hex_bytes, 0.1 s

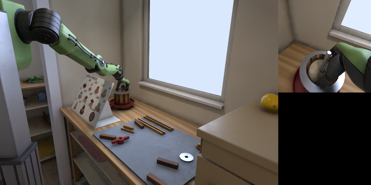R -135 391 1389, -21 95 25, 79 2 62, 53, tips 16 0 126, 15 91 127, 6 44 74, -10 40 66. Camera 529, 0 28 96, 100 0 0

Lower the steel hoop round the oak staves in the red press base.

8008008008008008007FD800800800800800800800800800800800800
